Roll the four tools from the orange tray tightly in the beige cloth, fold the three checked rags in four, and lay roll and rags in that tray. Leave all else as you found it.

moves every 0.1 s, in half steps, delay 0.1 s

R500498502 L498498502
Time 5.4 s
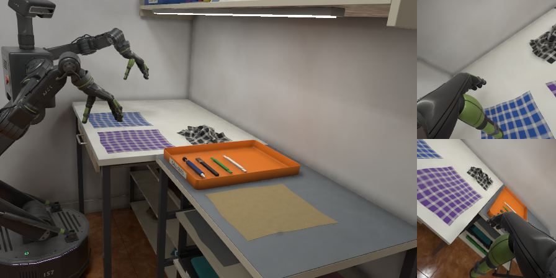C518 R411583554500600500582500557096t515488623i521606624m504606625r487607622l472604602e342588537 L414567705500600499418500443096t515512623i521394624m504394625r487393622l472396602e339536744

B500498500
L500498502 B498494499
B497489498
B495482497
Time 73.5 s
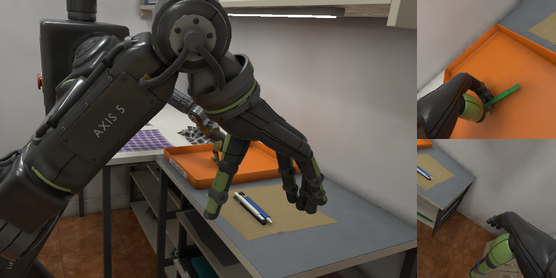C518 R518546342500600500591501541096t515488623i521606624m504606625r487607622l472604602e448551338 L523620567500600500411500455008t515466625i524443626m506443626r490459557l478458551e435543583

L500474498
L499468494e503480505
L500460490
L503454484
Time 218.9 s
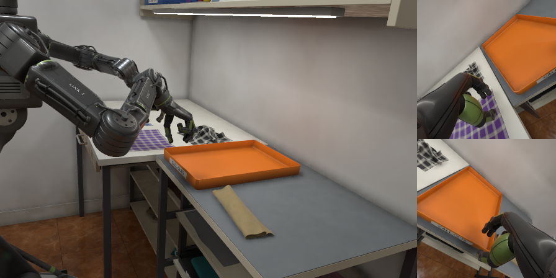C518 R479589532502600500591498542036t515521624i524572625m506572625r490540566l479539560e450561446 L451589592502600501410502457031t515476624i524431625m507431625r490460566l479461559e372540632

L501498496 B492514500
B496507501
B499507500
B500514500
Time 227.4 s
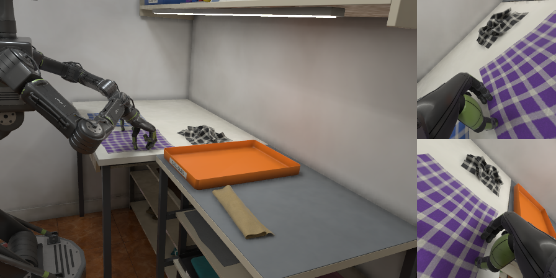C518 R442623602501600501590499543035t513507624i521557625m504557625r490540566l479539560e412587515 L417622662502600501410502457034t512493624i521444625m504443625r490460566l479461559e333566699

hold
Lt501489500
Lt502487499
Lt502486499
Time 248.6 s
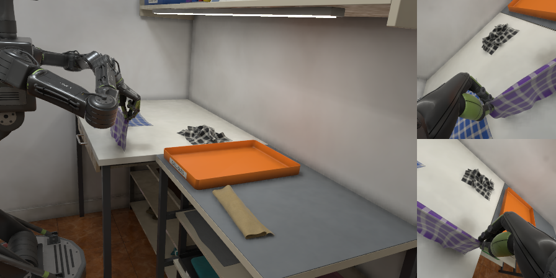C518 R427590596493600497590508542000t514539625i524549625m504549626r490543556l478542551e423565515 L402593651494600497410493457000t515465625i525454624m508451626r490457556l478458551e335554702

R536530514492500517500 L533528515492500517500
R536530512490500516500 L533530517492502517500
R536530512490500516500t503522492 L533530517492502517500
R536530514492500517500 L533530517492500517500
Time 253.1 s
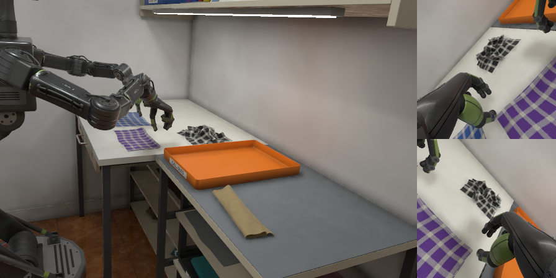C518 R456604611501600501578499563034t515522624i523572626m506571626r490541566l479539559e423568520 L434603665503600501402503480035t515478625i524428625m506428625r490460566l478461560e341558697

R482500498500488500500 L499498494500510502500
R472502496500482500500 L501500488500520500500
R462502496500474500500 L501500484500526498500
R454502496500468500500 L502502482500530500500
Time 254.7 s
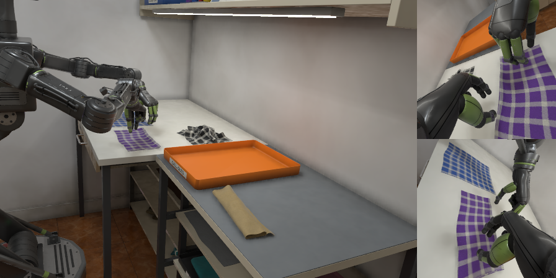C518 R424608615500600502502498600034t515522624i523572626m506571626r490541566l479539559e422570516 L437608648502600498421502562035t515478625i524428625m506428625r490460566l478461560e349561691

R466510534500466500500 L506510462500534500500
R466510536500466500500 L508510465500534500500
R468512534500466500500 L508510465500534500500
R469512532500468500500 L505510466500532498500
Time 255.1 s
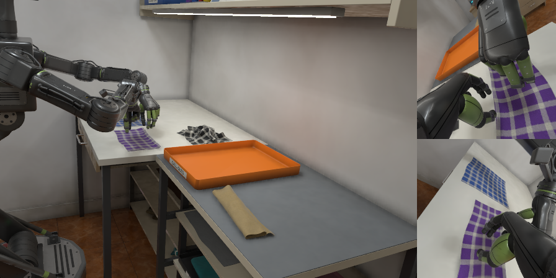C518 R417611623499600501477498597034t515522624i523572626m506571626r490541566l479539559e423571525 L439611641501600498439502579035t515478625i524428625m506428625r490460566l478461560e356563685

R471510529500472500500 L505508468500530498500
R477506522500478500500 L503506476500522500500
R484504515500486500500 L501502484500514500500
L499500494
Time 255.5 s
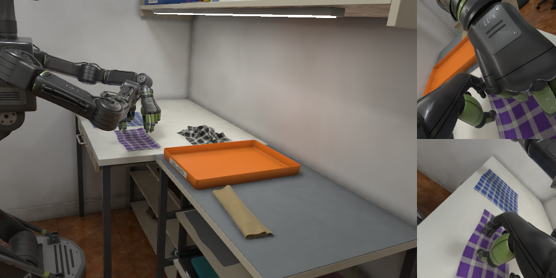C518 R411613629499600501459498591034t515522624i523572626m506571626r490541566l479539559e422572532 L441613635501600498456502590035t515478625i524428625m506428625r490460566l478461560e361564679

R496498501 L498498498500502500500
hold
hold
Lt499509499i497503500m498504500
Lt498515500i498503501m498504501
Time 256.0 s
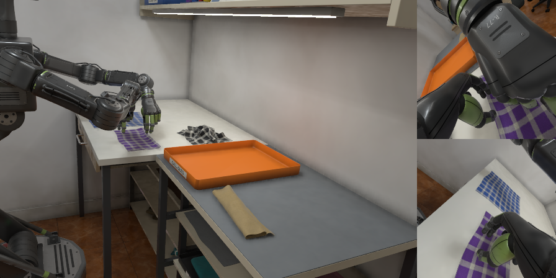C518 R411613629499600501458498591034t515522624i523572626m506571626r490541566l479539559e422572533 L441613634501600498457502590035t515478625i524428625m506428625r490460566l478461560e361564679

hold
Li500503500m499504501
Li500503501m499504501
Li500503500m499504500
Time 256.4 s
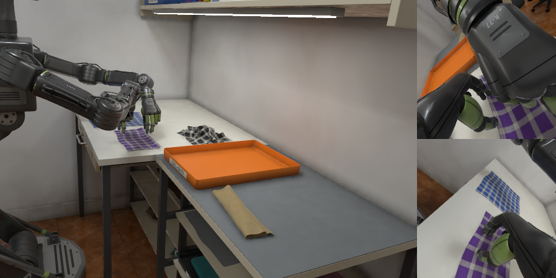C518 R411613629499600501458498591034t515522624i523572626m506571626r490541566l479539559e422572533 L441613634501600498457502590045t513492625i522432626m504433626r490460566l478461560e361564679

Li500503500m500505499
Li499504500m500506499
Li499504500
Li499504500m500504499
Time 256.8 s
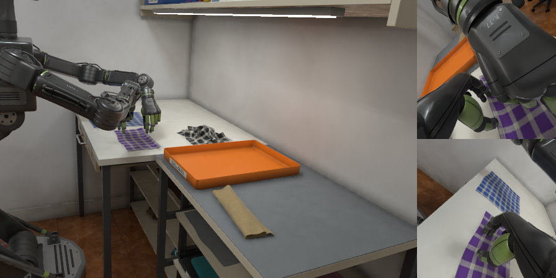C518 R411613629499600501458498591034t515522624i523572626m506571626r490541566l479539559e422572533 L441613634501600498457502590041t513493625i522435626m504439626r490460566l478461560e361564679

Li500506499
Li500505499
Rt499491500i498496500m498495500
Rt498485500i499497500m498496501
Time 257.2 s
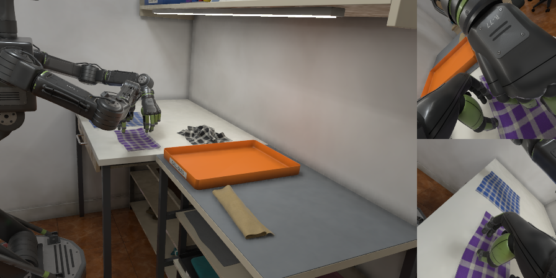C518 R411613629499600501458498591034t515522624i523572626m506571626r490541566l479539559e422572533 L441613634501600498457502590036t513493625i521442626m504443625r490460566l478461560e361564679

Ri499497500
Ri500497500m499496501
Ri500497500
Ri500497500m499496500
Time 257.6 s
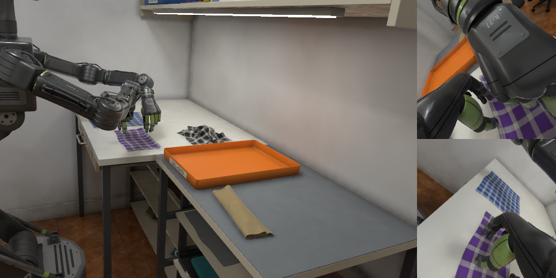C518 R411613629499600501458498591044t513508624i522567626m504566627r490541566l479539559e422572533 L441613634501600498457502590035t513493625i521443626m504443625r490460566l478461560e361564679

Ri499497500m500495499
Ri499497500m500495499
Ri499497500m500495499
Ri500497500m500496499
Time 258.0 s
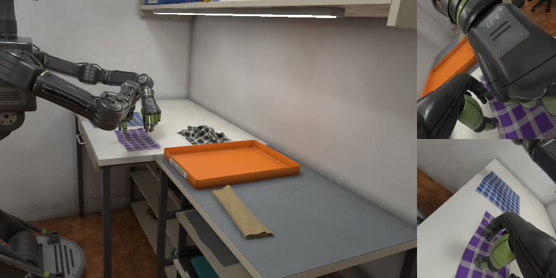C518 R411613629499600501458498591040t513507624i521564626m504561626r490541566l479539559e422572533 L441613634501600498457502590035t513493625i521443626m504443625r490460566l478461560e361564679

Ri500497500
Ri500497500
Ri500497500
R498500500i500497500 L498500500
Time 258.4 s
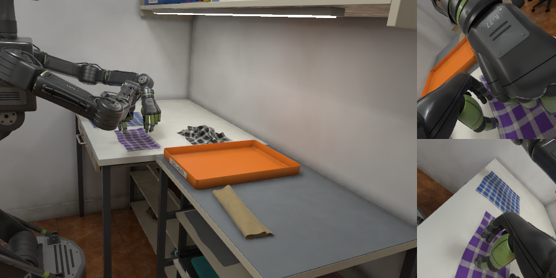C518 R411613629499600501458498591037t513507624i521561626m504557625r490541566l479539559e422572533 L441613634501600498457502590035t513493625i521443626m504443625r490460566l478461560e361564679

R500508500i500497500 L498506498e502498498
R502516498 L497516497e503502497
R504526499 L497524497
R506532499 L497532495
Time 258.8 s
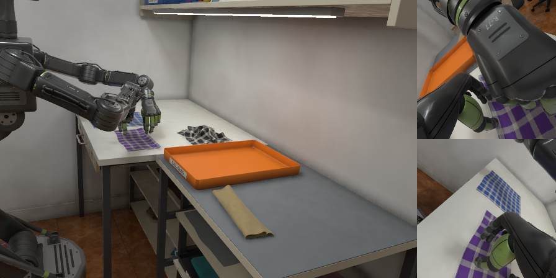C518 R411616629499600501458498591035t513507624i521557626m504557625r490541566l479539559e422574533 L441615634501600498457502590035t513493625i521443626m504443625r490460566l478461560e361565678

R502530498 L497530495
R500524498 L498522500
R500514500 L498514500
R498508500 L496510499
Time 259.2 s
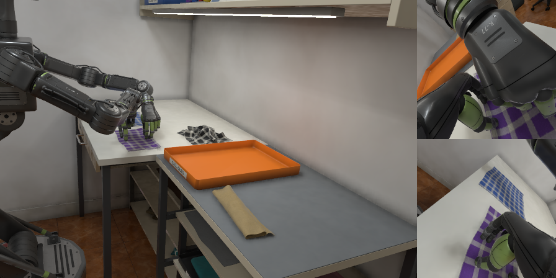C518 R412622629499600501458498591035t513507624i521557626m504557625r490541566l479539559e421576532 L441621634501600498457502590035t513493625i521443626m504443625r490460566l478461560e361567677

R498508498 L498506500
hold
hold
hold
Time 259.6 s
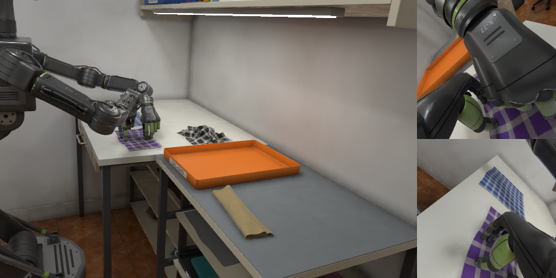C518 R412622629499600502458498591034t512507624i521555625m504557625r490541566l479539559e420576533 L441622633501600498457502590035t513493624i521443625m504444625r490460566l478461560e361568677

hold
R501506496
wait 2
Rt502512500
Rt501512501
hold
Rt501510500
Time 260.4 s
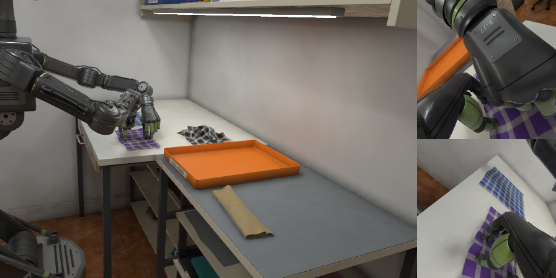C518 R412622629499600502458498591026t513515625i521556625m504557625r490541566l479539559e420576533 L441622633501600498457502590035t513493624i521443625m504444625r490460566l478461560e361568677

Rt502511500
Rt502512500
Rt502511500
Rt502509499
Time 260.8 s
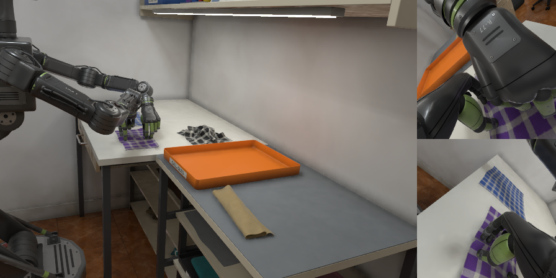C518 R413622629499600502458498591019t514523625i521556625m504557625r490541566l479539559e420576533 L441622633501600498457502590035t513494624i521444625m504444625r490460566l478461560e361568677

hold
R496506499500498500500
hold
hold
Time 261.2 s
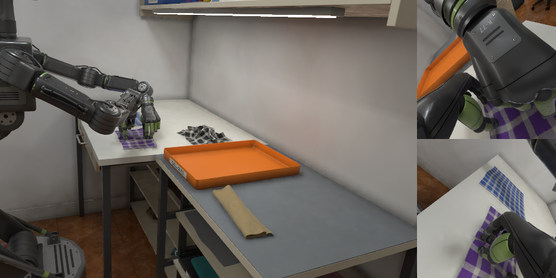C518 R413622629500600502457498590013t514529624i521556625m504557625r490541566l479539559e420576533 L441622633501600498457502590035t513494624i521444625m504444625r490460566l478461560e361568677

hold
R498506498 Lt502488500
Lt502487501
Lt501487501
Lt501488500
Lt502487500
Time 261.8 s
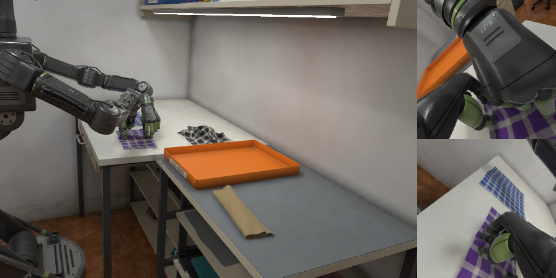C518 R413622629500600502457498590012t515529624i521556625m504557625r490541566l479539559e420576533 L441622634501600498457502590027t513485625i521443625m504443625r490460566l478461560e361568677

Lt502487499
Lt502488499
Lt502490499
hold
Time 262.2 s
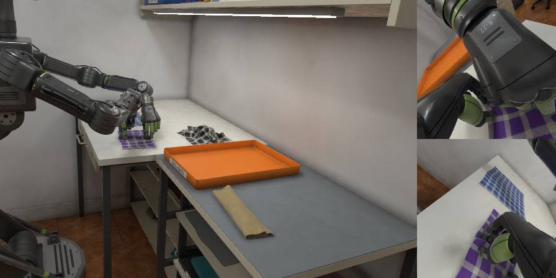C518 R413622629499600502457498590012t515529624i521556625m504557625r490541566l479539559e420576533 L441622634501600498457502590018t514476625i521443626m504443625r490460566l478461560e361568677

hold
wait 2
Rt500505500i502497500m503496500 Lt500496499i502504500m503504500
Ri503496500 Li503505500
Rt500505500i502496500m502496500 Li502505500m502504500
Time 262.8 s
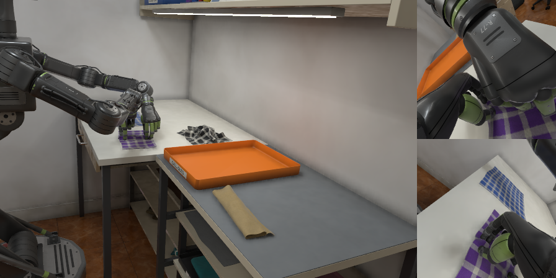C518 R413622629499600502457498590011t515530624i521555625m504556625r490541566l479539559e420576533 L441621634501600498457502590015t515473625i522444626m504443625r490460566l478461560e361568677

Rt500506500i501495500m500495500 Li501506500m500505500
Rt500506500i500496500m500495500 Li500506499m500506500
Rt500507500i500495499m500495500 Lt500498500
Rt501507498i499497499m500498499 Lm500506499
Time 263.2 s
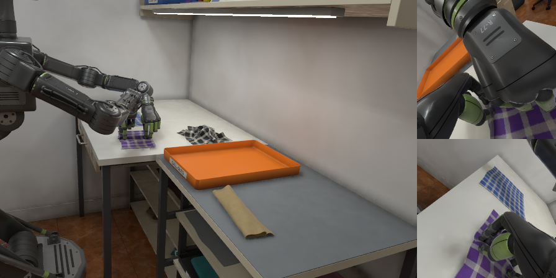C518 R413622629500600502457498590002t515533625i524550626m507551626r490541566l479539559e420576533 L441621633501600498457503590007t514472624i524451625m506449626r490460566l478461560e361568677

Rt501516495i498492497m499494497r500500498l500500499 Lt501491498i499504499m499504498l501500499
Rt502524491i496489495m499490494r500500497l501500497 Lt502482495i497507497m499507496r500500497l501500497
Rt503526490i496489495m499489494 Lt503476493i496510496m499509495
Rr500500497 Lr500500497
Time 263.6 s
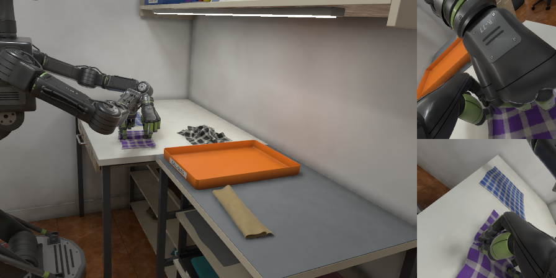C518 R413622629500600502457498590000t515534625i524548625m507550626r490541565l479539558e420576533 L441622633501600498457502590002t515469624i523454624m506451625r490460565l479461559e361568677

Rr500500497l501501497 Lr500500497l501500497
Rt502525491 Lt502480493m498508495
Ri498488495r500500497 Lm498509495r500500497
Rr500501497l500500498 Lr500500497l500500498
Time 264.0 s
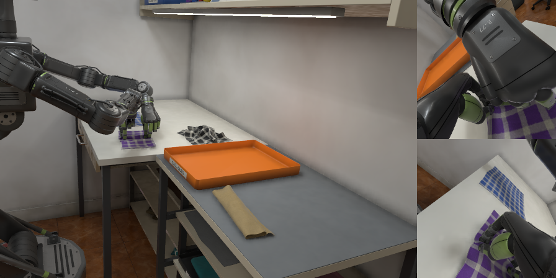C518 R413622629500600502457498590000t515534625i522549625m508550625r490540561l479540555e420576533 L441622634501600498457502590000t515467624i522453624m507452625r490460561l479461555e361568677

Rl500500498 Lt503480493l500500498
Rr500501497 Lr500499497l500500498
R497506497l500501499 Ll500499498
R497500497r500501498l500501499 L496500499
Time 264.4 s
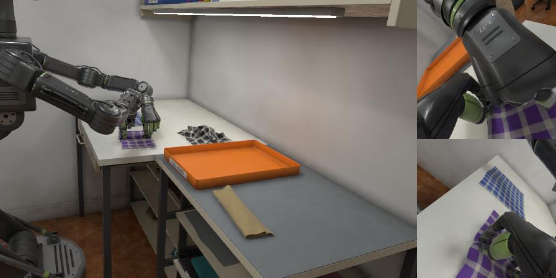C518 R413622629500600502457498590000t515534625i523548625m508550625r490541558l479540552e420576533 L441622634501600498457502590000t515467624i522453624m506452625r490460558l479461553e361568677

R499494496 L496492501r499499499
R499484496r500501499l500501499 L495482503l500499499
R499472496 L495474503r499499499
R499466496 L495468503r500498499
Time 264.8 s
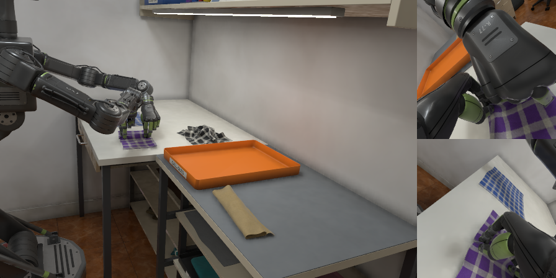C518 R413620629499600501457498590000t515534625i523548625m508550626r490542556l478541551e421575532 L440620634501600498457502590000t515467624i522453625m506454624r490459557l478459551e361567678

R501468494 L495468503l500499500
R501474496 L495474503
R500482498 L498482502
R500490500 L498490500
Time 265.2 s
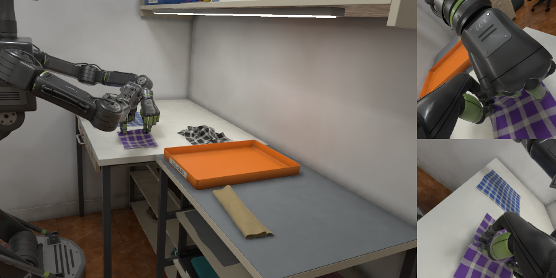C518 R413614628499600502457498590000t515534625i523548625m508550626r490543556l478542551e422573532 L440614635501600498457502590000t515466624i522453624m506454624r490457556l478458551e360564680

hold
hold
hold
R498490498 L498490502
R499480496 L498480502
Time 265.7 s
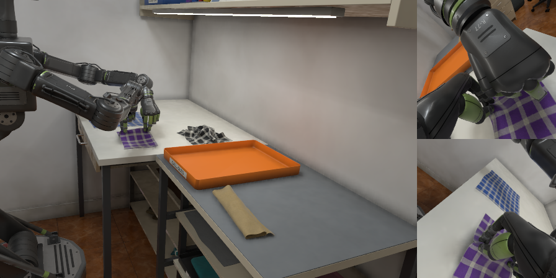C518 R414613628499600501457498590000t515534625i523548625m508550626r490543556l478542551e422572532 L440613635501600498457502590000t515466624i522453624m506454624r490457556l478458551e360564680

R501464496500502500500e509480498 L497464503
R501452494e511474498 L497454505e502472509
R505442495e512470501 L498444508
R505438495 L501438506
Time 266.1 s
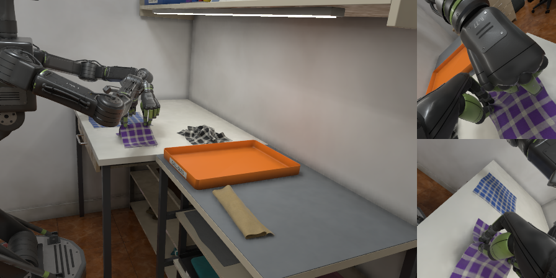C518 R414604627499600501458498591000t515534625i523548625m508550626r490543556l478542551e424567531 L440604636501600498457502590000t515466624i522453624m506454624r490457556l478458551e360559682

R509434498 L505434505
R511430498 L509430504
R513430499 L512430501
R517432498 L516432499
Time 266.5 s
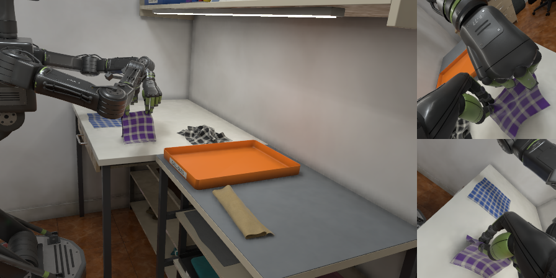C518 R417591626499600501457499590000t515534625i523548625m508550626r490543556l478542551e426562532 L441592637501600498457502590000t515466624i522453625m506454624r490457556l478458551e362554682

R521438498 L521440498
R523448497 L523450497
R519462496 L519462498
R511476498 L513476499
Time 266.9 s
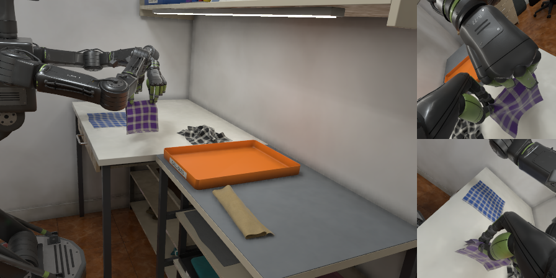C518 R422579626499600501457499590000t515534625i523548625m508550626r490543556l478542551e428555534 L446579637501600498457503590000t515466624i522453625m506454624r490457556l478458551e367546677

R504488499 L504488499
hold
hold
hold
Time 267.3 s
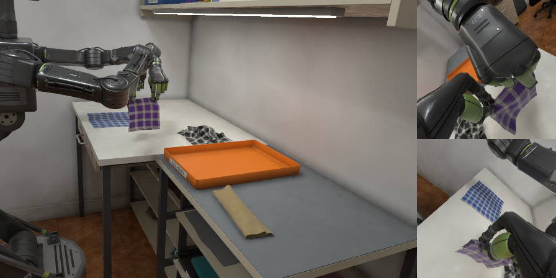C518 R423578626499600501457499590000t515534625i523548625m508550626r490543556l478542551e428554534 L447578637501600498457503590000t515466624i522453625m506454624r490457556l478458551e368545676

L498498500
hold
hold
hold
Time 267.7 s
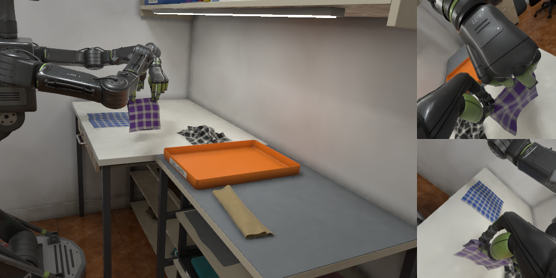C518 R423578626499600501457499590000t515534625i523548625m508550626r490543556l478542551e428554534 L447578637501600498457502590000t515466624i523453625m506454624r490457556l478458551e368545676

hold
hold
hold
hold
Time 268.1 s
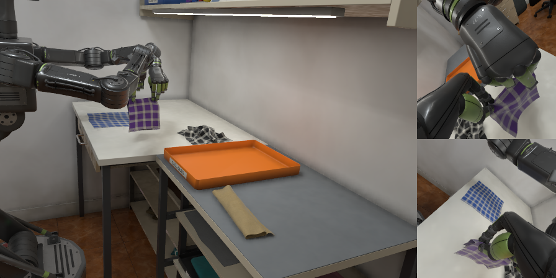C518 R423578626499600501457499590000t515534625i523548625m508550626r490543556l478542551e428554534 L447578637501600498457502590000t515466624i523453625m506454624r490457556l478458551e368545676

hold
hold
hold
hold
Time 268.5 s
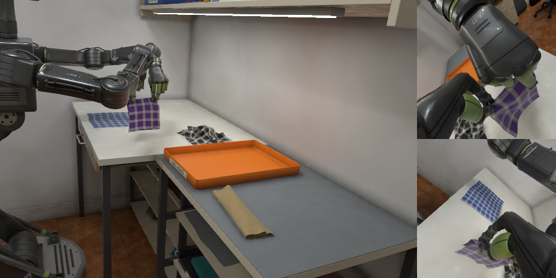C518 R423578626499600501457499590000t515534625i523548625m508550626r490543556l478542551e428554534 L447578637501600498457502590000t515466624i523453625m506454624r490457556l478458551e368545676

hold
R496498501 L496498501
R495498503 L495498503 B500498500
R495498505 L495498505 B500497500
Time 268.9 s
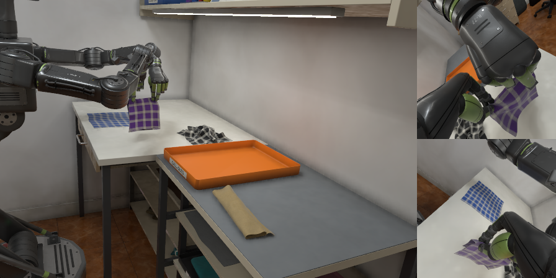C518 R423578626499600501457499590000t515534625i523548625m508550626r490543556l478542551e428554534 L447578637501600498457503590000t515466624i523453625m506454624r490457556l478458551e368545676

R497498505 L495498505 B500496500
R494498507 L494496507 B500495500
R492498510 L494496511e497490505 B500494500
R491498512 L492498510e494496507 B500493500
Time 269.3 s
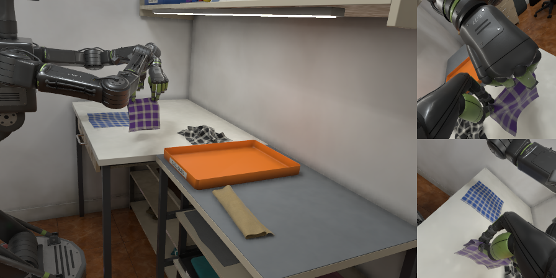C518 R423578626499600501457499590000t515534625i523548625m508550626r490543556l478542551e429554534 L447578637501600498457503590000t515466624i523453625m506454624r490457556l478458551e368545675

R493496513 L491498512e497500505 B500492500
R491498514502500500500 L490498516 B500491500
R490498516 L490496516 B500491500
R490498518 L488498518 B500490500
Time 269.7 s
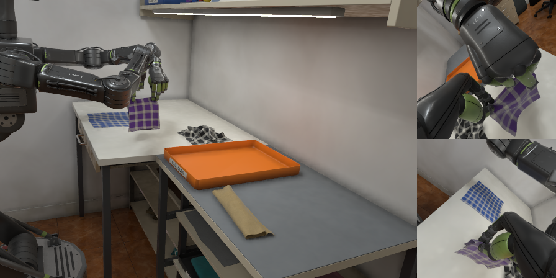C518 R423578626499600502457498590000t515534625i523548625m508550626r490543556l478542551e430554534 L447578637501600498457503590000t515466624i523453625m506454624r490457556l478458551e368545674

R488496520 L488498520 B500489500
R488498520 L487498522 B500488500
R489498520 L488498520 B500487500
R487498522e497492522 L487498522 B500486500
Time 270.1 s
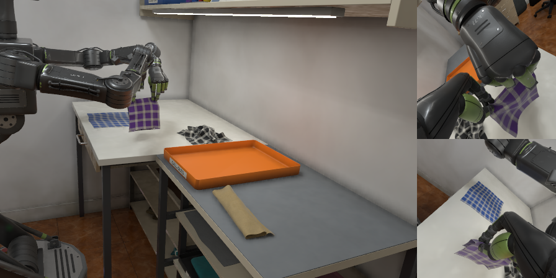C518 R423578626499600502457498590000t515534625i523548625m508550626r490543556l478542551e431554534 L447578637501600498457503590000t515466624i523453625m506454624r490457556l478458551e367545673

R487498524 L485498523 B500486500
R486498526 L484498525 B500485500
R486498528 L484498527 B500485500
R484496527 L486498526 B500484501
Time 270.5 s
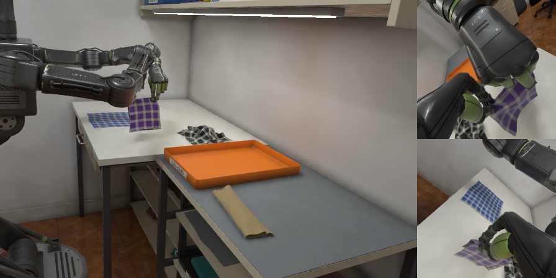C518 R423578626499600502457498590000t515534625i523548625m508550626r490543556l478542551e433552533 L447578637501600498457503590000t515466624i522453625m506454624r490457556l478458551e367546670

R484498527 L484498527 B500484500
R484498527 L483498529 B500483500
R486498528 L484496527 B500483500
R485498530500500498500 L483496529 B500483500
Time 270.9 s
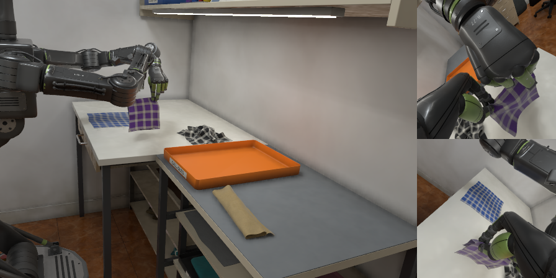C518 R423578627499600501457498590000t515534625i523548625m508550626r490543556l478542551e435551533 L447578638501600498457503590000t515466624i522453625m506454624r490457556l478458551e367546666

R483498529 L484498527 B500483500
R483496529 L483498529 B500483500
R483498529 L483498529 B500483501
R485498530 L483498529e492492510 B500483500
